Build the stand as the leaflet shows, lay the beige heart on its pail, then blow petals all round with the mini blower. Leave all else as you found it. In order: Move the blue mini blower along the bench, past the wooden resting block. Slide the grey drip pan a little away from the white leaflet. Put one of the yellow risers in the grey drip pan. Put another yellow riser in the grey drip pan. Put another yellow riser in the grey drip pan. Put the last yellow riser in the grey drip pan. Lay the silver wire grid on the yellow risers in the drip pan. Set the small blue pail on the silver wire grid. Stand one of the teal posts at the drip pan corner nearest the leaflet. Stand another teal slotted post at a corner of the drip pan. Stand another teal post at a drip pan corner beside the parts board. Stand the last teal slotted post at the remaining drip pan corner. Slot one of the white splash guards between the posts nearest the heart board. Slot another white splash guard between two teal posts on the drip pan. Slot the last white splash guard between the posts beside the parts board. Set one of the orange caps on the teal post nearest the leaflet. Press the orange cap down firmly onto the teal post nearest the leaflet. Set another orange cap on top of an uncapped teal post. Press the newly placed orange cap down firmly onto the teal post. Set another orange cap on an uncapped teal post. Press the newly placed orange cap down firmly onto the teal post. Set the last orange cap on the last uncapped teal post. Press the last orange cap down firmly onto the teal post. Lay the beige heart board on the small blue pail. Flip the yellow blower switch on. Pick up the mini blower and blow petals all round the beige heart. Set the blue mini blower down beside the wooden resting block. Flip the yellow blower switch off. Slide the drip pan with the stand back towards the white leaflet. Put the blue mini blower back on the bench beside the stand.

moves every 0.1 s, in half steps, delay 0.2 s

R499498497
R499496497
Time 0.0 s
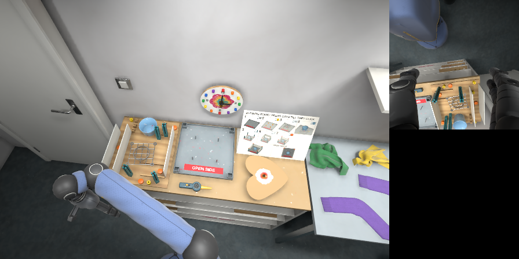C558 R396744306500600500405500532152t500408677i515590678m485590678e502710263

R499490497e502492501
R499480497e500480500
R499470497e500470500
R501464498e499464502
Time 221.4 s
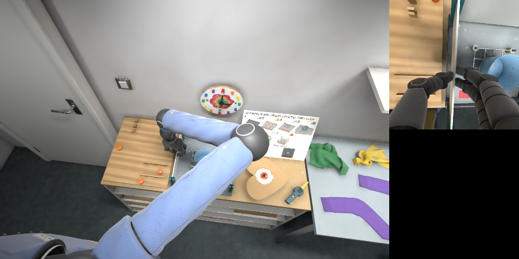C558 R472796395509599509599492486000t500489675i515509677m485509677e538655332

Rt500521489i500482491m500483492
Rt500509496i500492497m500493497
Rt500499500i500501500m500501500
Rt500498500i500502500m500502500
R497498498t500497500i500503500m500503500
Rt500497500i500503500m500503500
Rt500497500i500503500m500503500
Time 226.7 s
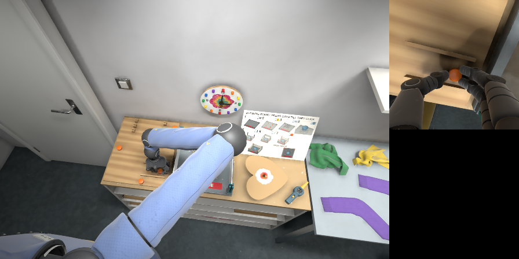C558 R445821376501600500600499506021t500477676i515521678m485521678e527673345

R501388498
R515388506500504500500e523428474
R534400514498510499500e527428468
R558426525498514499500
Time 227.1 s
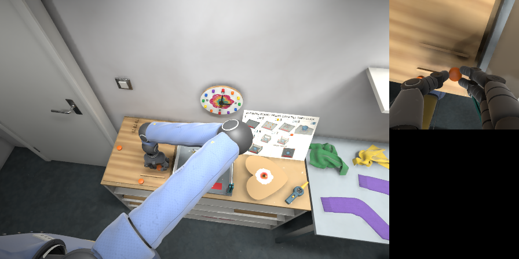C558 R445807376501600500600499506021t500478676i515521678m485521678e530663342

R581448534498518499500
R601468541500522500500
R615478548500526500500
R617484549500528500500e534494451
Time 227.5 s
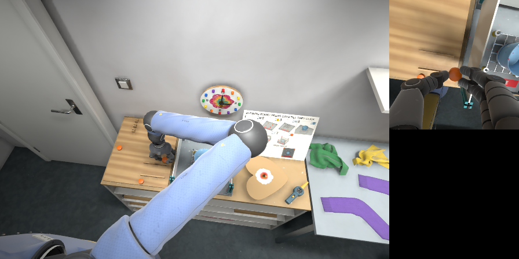C558 R458787381501600500600499496021t500478676i515521678m485521678e538651332

R618484550501528498500
R615484548501526498500
R615484548499526497500
R618484550499528497500e513502482
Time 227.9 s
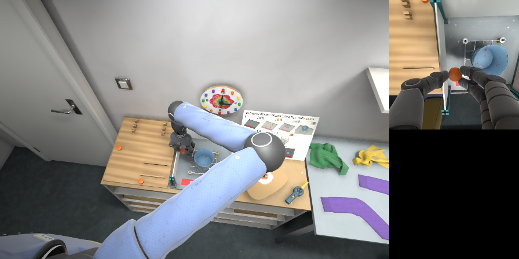C558 R484784393500600500597500475021t500478676i515521678m485521678e547650320

R618484550501528498500e506496487
R617484549501526498500
R618484548501526498500
R618480550501528498500
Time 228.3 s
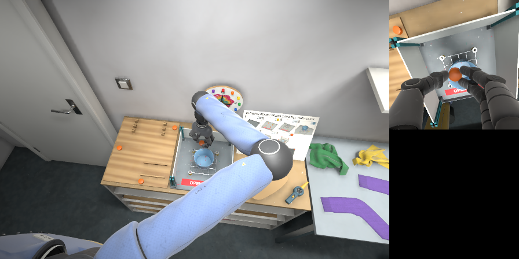C558 R511781404500600499590500456021t500478676i515521678m485521678e550649315

R616484547501528498500
R609486546502526497500
R604486543501524496500e477510540
R578488532499518497500e478504536
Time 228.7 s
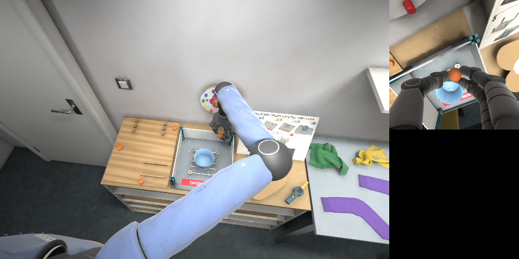C558 R537778416499600499579500438021t500478676i515521678m485521678e550651316

R548490521501512498500
R521496508
hold
R497496498
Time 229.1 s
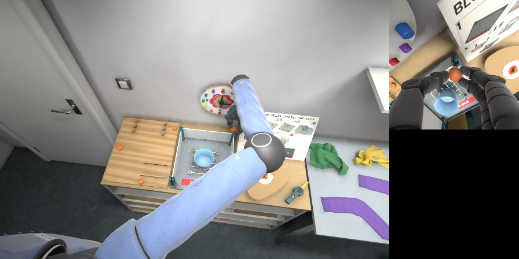C558 R556776423499600499569500427021t500478676i515521678m485521678e546651321

hold
R496496499501500498500
R497498498
hold
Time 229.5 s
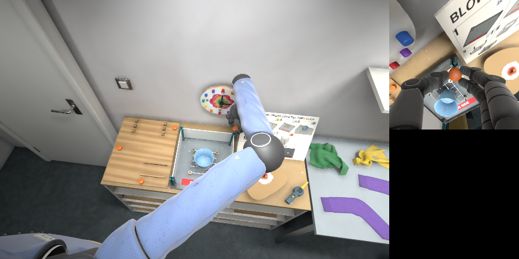C558 R556776424499600499569500427021t500478676i515521678m485521678e546651322

hold
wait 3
R497494498
hold
R497496498
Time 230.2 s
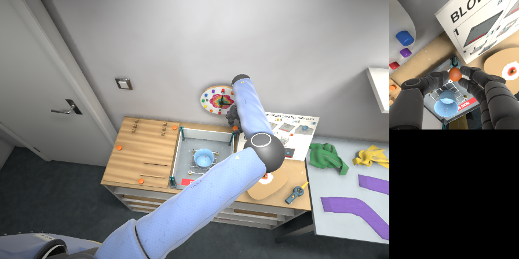C558 R556776424500600499569500427021t500478676i515521678m485521678e546651321

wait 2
R497510498
R498522499
R500528500
R499528502
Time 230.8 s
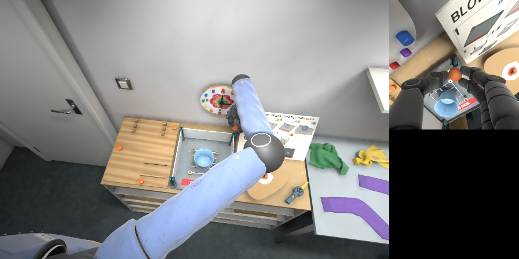C558 R556777424500600499569500427021t500478676i515521678m485521678e546652322

R497526498
R496520495
R498508496
hold
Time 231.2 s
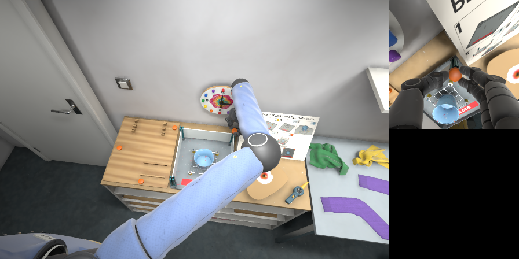C558 R556784424500600499569499427021t500478676i515521678m485521678e545656323

hold
hold
R497498498
R497500498
R498502499
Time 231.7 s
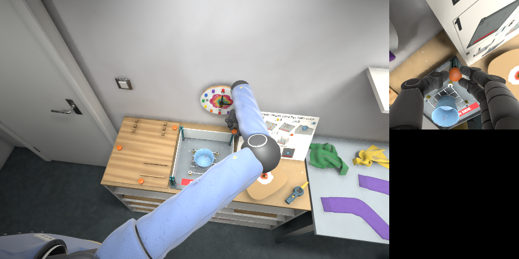C558 R556786424500600499569500427021t500478676i515521678m485521678e545656323

R498504499
R497504498
R497504498
hold
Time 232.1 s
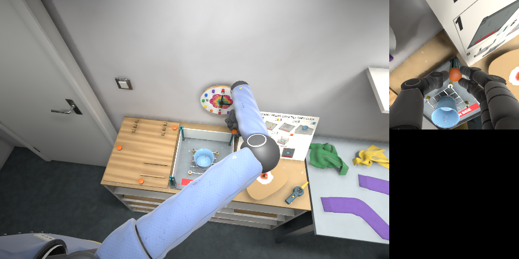C558 R556787424500600499569500427021t500478676i515521678m485521678e545657324

R498498496
hold
hold
hold
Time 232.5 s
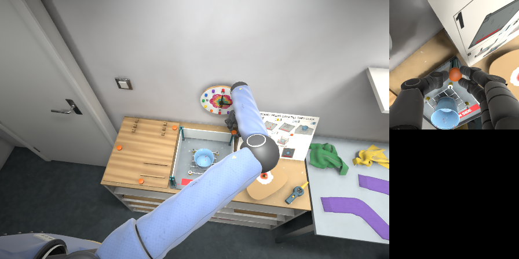C558 R556788424500600499569500427021t500478676i515521678m485521678e545658324

Rt500505499i500496499m500496499
Rt500499500i500499500m500499500
Rt500499500i500502500m500501500
Rt500498500i500503500m500503500
Rt500497500i500504500m500504500
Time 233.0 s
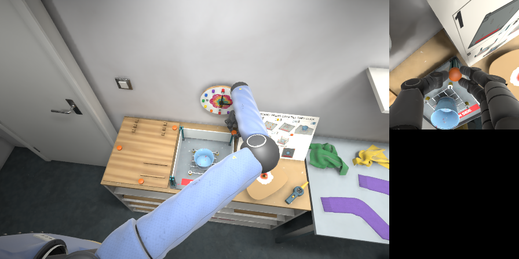C558 R556788424500600499569500427022t500477677i515522678m485521678e545658324

Rt500494500i500506500m500507500
hold
hold
hold
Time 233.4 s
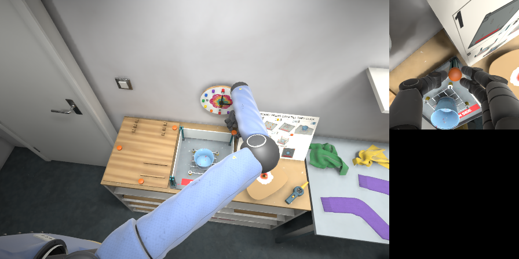C558 R556788424500600499569500427031t500472677i515526678m485526679e545658324

hold
R498488499
R498474499
R501470491
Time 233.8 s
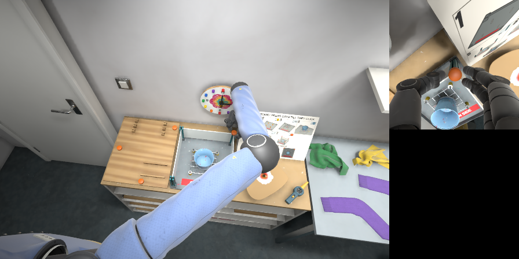C558 R556788424500600499569500427037t500469677i515529678m485529679e545658324

R510478482
R517488475
R519494472
R517498475
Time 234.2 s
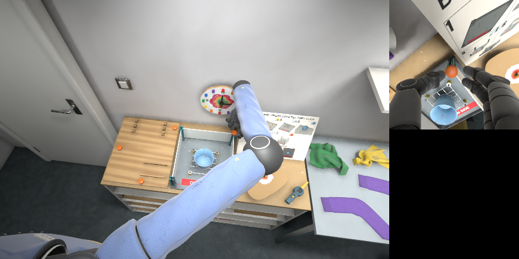C558 R558784423500600500568500427037t500469677i515529678m485529679e547656321

R511504484
R503504492
hold
R497496498
